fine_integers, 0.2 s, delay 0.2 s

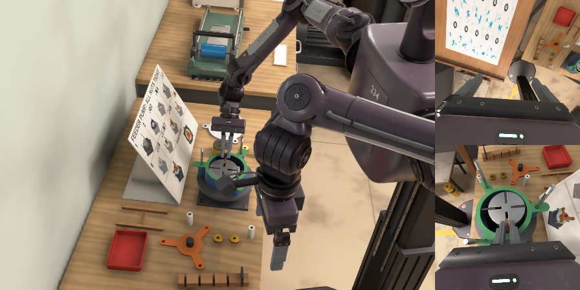R 368 -373 120, 16 63 -76, 97 -25 0, 9. L 415 297 541, 0 0 -100, 0 -100 0, 110. Base. Camera 611 836 1245, -13 -74 -66, -99 14 4
36784,-37312,12030,-20614,-15969,-7576,852,41502,29702,54134,-31404,1,28,11000,0,0,0

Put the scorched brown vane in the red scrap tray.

36753,-37343,11539,-20616,-15968,-7583,926,41505,29687,54139,-31418,2,33,11000,-2,-4,3
